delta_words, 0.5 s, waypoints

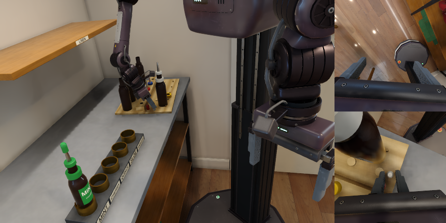R -141 594 1137, 39 91 11, 28 -1 -96, 24. L 170 340 339, 0 100 0, -61 0 79, 110. Base. Camera 637, -6 49 87, 99 11 0

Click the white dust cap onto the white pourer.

R down 6 tipaway 0 close 24 L right 0 B500500500
